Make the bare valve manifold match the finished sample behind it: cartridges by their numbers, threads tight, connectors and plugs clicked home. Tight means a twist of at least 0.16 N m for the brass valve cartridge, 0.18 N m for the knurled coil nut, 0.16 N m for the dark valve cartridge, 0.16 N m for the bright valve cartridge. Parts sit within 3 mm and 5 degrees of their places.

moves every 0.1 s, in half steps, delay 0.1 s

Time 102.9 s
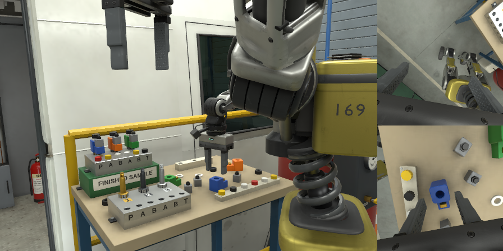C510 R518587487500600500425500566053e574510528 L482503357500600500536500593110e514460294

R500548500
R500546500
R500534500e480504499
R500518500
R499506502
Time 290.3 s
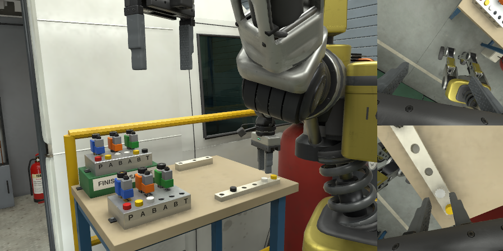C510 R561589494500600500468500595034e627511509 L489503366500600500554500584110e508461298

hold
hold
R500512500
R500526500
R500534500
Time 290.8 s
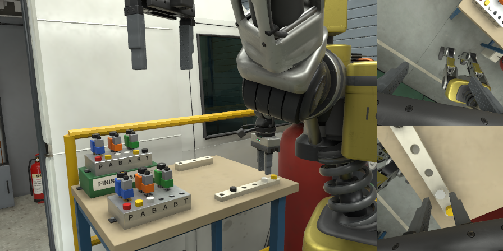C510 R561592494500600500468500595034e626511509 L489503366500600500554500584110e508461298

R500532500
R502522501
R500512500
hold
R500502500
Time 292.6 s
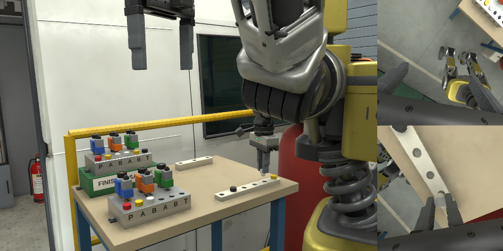C510 R557585492500600500469500595020e622511511 L489503366500600500554500584110e508460298

R398474442e367512545
R393492438e350516531
R392498437e349516515
R390500435e355516499
R392500434e362516484
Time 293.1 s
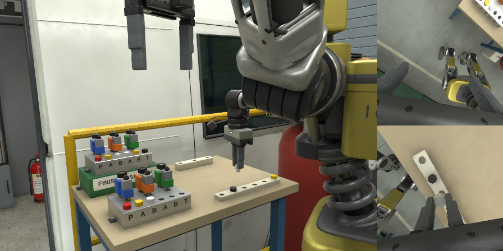C510 R530580476501600500468500595020e583515518 L489503366500600500554500584110e508460298

R392500434e367510471
R393500435
R392500437
R392500437
R392500437
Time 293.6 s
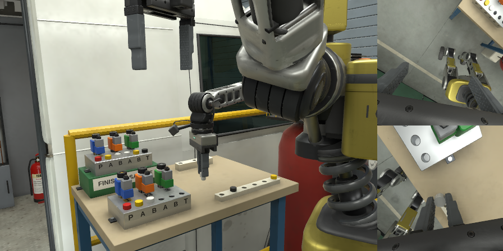C510 R501580459501600500469500595020e550518506 L489503366500600500554500584110e508460298

R395500439
R402500443
R428500458
R457500476
R482500493
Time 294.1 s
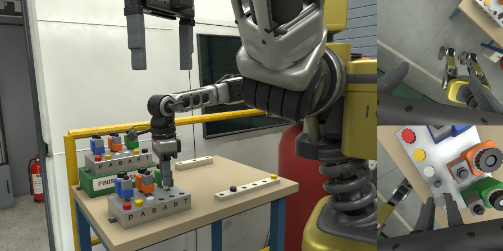C510 R477580444501600500468500595020e532519489 L489503366500600500554500584110e508460298

hold
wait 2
R500500500
hold
R500508500
R500522500
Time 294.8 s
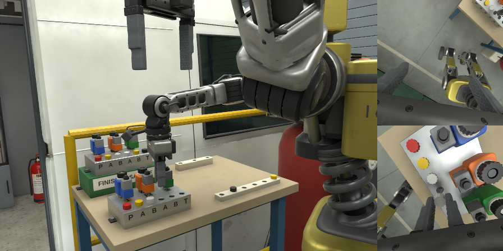C510 R476580444500600500468500595020e532519489 L489503366500600500554500584110e508460298

R500532500
R500534500
R500530500
R500526500
R500522500
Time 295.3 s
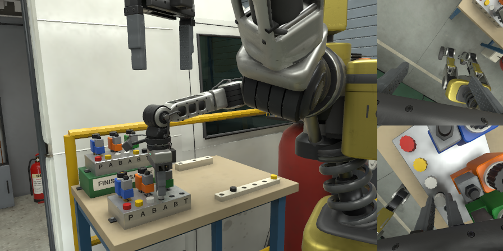C510 R476589444500600500468500595020e532523488 L489503366500600500554500584110e508460298

R500522500
R500524500
R500530500
R500532500
R500534500
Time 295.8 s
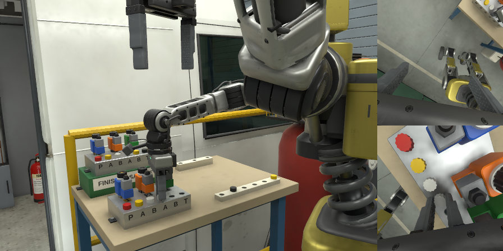C510 R476590444500600500468500595020e532524487 L490502366499600500554500584110e508460298

R500526500
R500510500
R500500500
R500498500
R500496500
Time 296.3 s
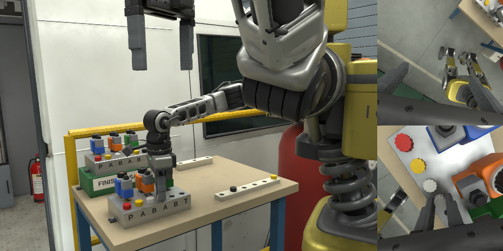C510 R476590444500600500468500595020e532524488 L489503366500600500554500584110e508460298

hold
hold
R500496500500500500510
R500498500500500500508
hold
hold
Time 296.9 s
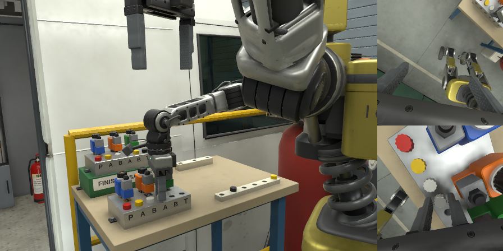C510 R476590444500600500468500595028e532524488 L489503366500600500554500584110e508460298

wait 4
R503500500
hold
hold
hold
R500488500
R500474500
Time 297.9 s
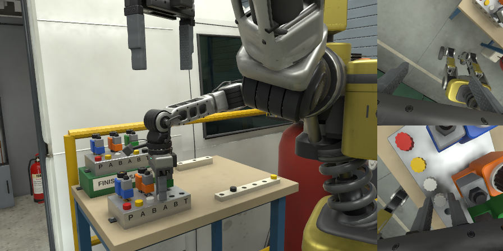C510 R476589444500600500468500595028e532523488 L489503366500600500554500584110e508460298

R500456500
R503448502
R521462512
R544484528500500500506
R575498547
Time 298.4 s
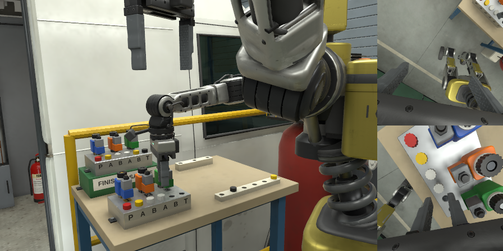C510 R481580447500600500468500595034e536518493 L489503366500600500554500584110e508460298

R599500561
R613500567
R617502568
R617502568e622490562
R616502570e631486551
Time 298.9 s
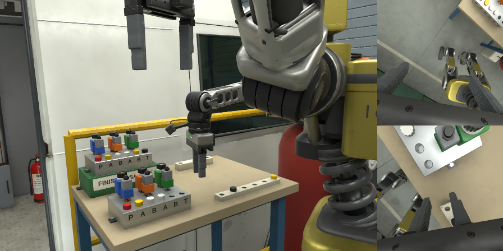C510 R510579464499600500468500595034e563517513 L489503366500600500554500584110e508460298

R616502570e637484537
R614502568
R614500568
R616502570
R616508570
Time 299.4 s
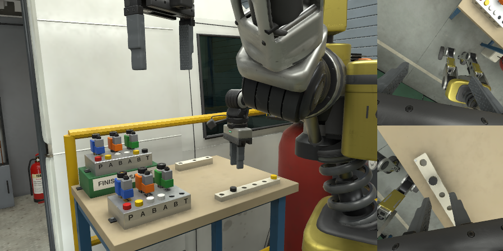C510 R541580483499600500468500595034e604513517 L489503366500600500554500584110e508460298

R614518568
R613534567
R608546563
R579540548
R547524527
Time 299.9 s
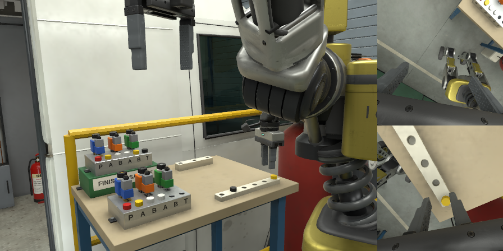C510 R569588499500600500468500595034e636507503 L489503366500600500554500584110e508460298

R520510513
hold
hold
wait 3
R497500500
hold
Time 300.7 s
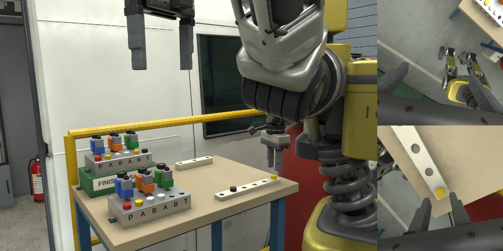C510 R571590501500600500468500595034e637507502 L489503366500600500554500584110e508460298

hold
hold
R500512500
R502526501
R502532501
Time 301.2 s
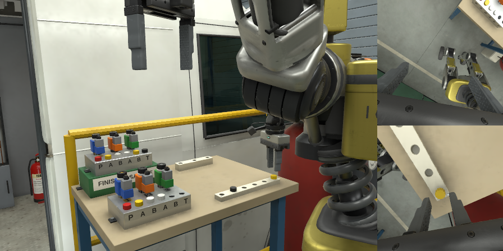C510 R571591501500600500468500595034e636507503 L489503366500600500554500584110e508460298

R500530500
R500522500
R500512500
R500506500
R500502500
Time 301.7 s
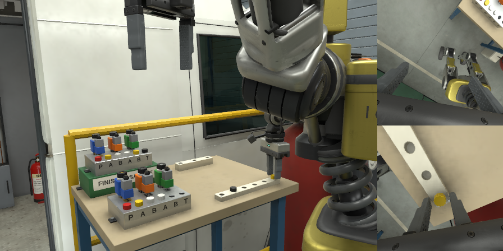C510 R571597501500600500468500595034e634508504 L489503366500600500554500584110e508460298

hold
R500500500500500500466
hold
hold
hold
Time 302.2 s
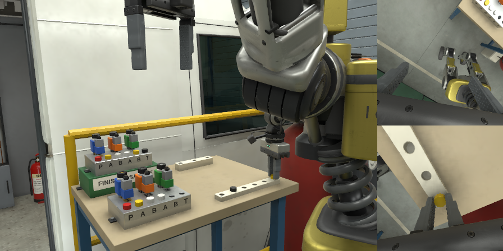C510 R571597501500600500468500595020e634508504 L489503366500600500554500584110e508460298

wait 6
R501488498
R498474499
R489446494
R474426484
R441432465
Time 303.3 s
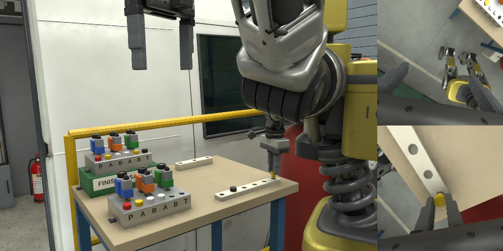C510 R569589500500600500468500595020e636507503 L489503366500600500554500584110e508460298

R412452447
R395476439e378526566
R390492435e356524559
R389500434e349520545
R390502433e348518527
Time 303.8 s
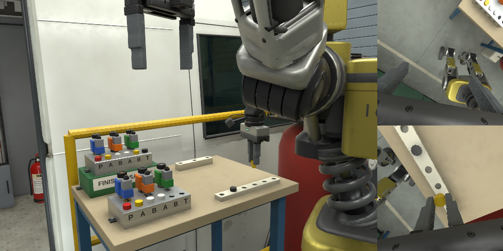C510 R545580485500600500468500595020e604513517 L489503366500600500554500584110e508460298

R389500434e347512509
R389500434e355516492
R389500434e362514477
R390500433499498502500
R390500433
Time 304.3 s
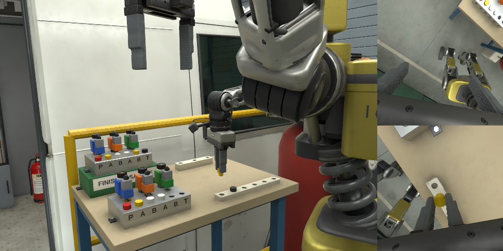C510 R515580468501600500468500595020e565517513 L489502366500600500554500584110e508460298

R389500434
R390500435
R399500440
R427500457
R456500475
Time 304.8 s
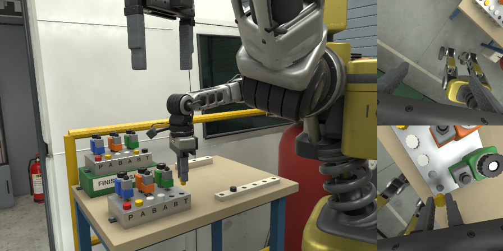C510 R487580451501600500468500595020e539519497 L489503366500600500554500584110e508460298

R482500491
R494500498
hold
hold
R502514501
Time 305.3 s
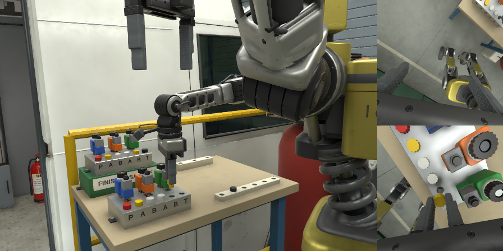C510 R483580449500600500468500595020e538519495 L489503366500600500554500584110e508460298

R502528501
R499534502
R499532502
R500530500
R501526498
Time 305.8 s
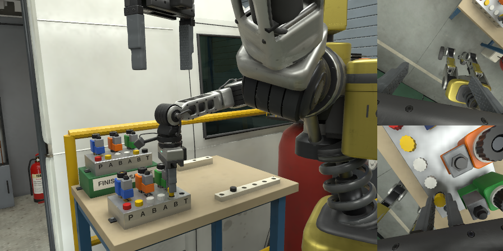C510 R483588449500600500468500595020e538523495 L489503366500600500554500584110e508460298

R500522500
R500520500
R502528501
R502534501
R502534501
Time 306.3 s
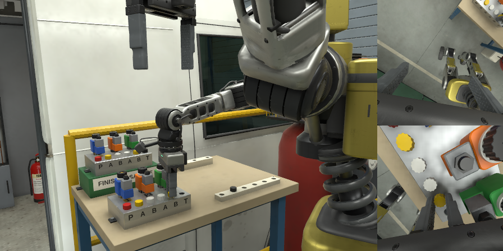C510 R483590449499600500467500595020e538524494 L490502366500600500554500584110e508460298

R502532501
R502518501
R502504501
R502500501
R502496501
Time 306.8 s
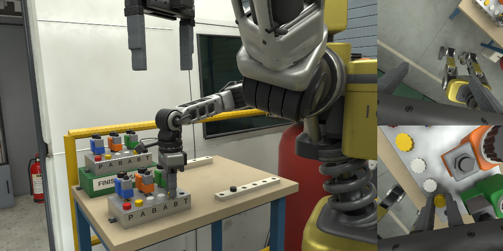C510 R483590449499600500467500595020e538524495 L489503366500600500554500584110e508460298

hold
hold
R502498501501500498510
R502498501501500498508
hold
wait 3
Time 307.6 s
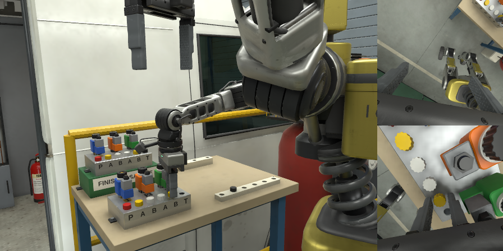C510 R483590449500600500467500595028e538524494 L489503366500600500554500584110e508460298

R500490500
R500476500
R500458500
R501448498
R507462501
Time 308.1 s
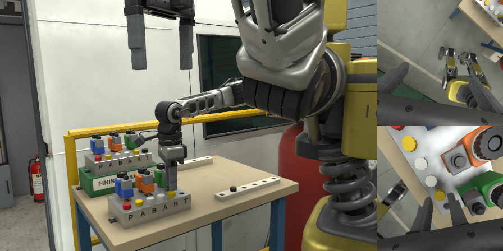C510 R483582449500600500467500595028e538520495 L489503366500600500554500584110e508460298

R523482503500500500506
R557494509
R589498517
R608500528
R612504539e589494558
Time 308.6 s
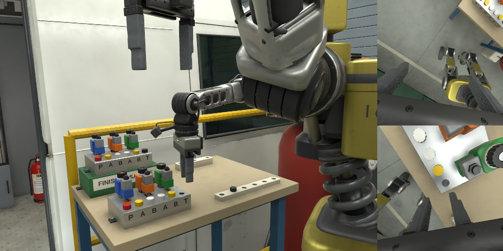C510 R500579452499600500467500595034e549518505 L489503366500600500554500584110e508460298

R608512553e603492557
R603524564498502499500
R593538572
R582546573
R558536559
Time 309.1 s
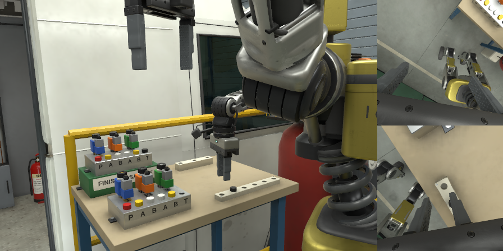C510 R527587470499600499468500595034e580519517 L489503366500600500554500584110e508460298

R533520536
R513508516501500498500
hold
hold
hold
hold
